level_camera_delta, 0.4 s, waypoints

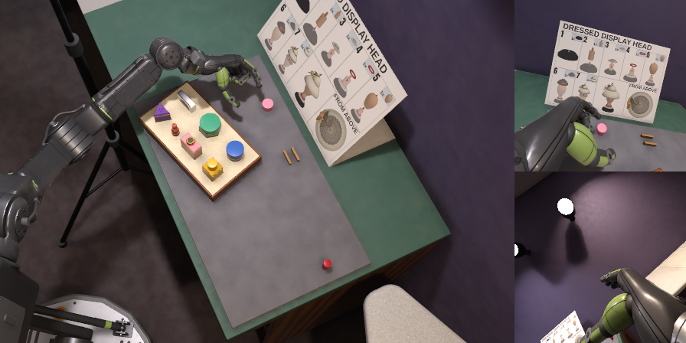R -113 1075 -39, 31 3 95, 92 -28 -28, 96, tips 15 -12 123, 21 106 124, 4 106 125, -13 107 122, -28 104 102. L 21 1386 744, 54 66 -52, -70 0 -71, 40, tips 16 -10 124, 15 -84 125, 6 -44 73, -10 -41 65, -22 -40 58. Base. Camera 1486, 3 93 36, 100 -3 0

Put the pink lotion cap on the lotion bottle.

R500500500500500500500 L532537522498476498501t500500500i500499500m500500500r500500501l501500501 B500500500
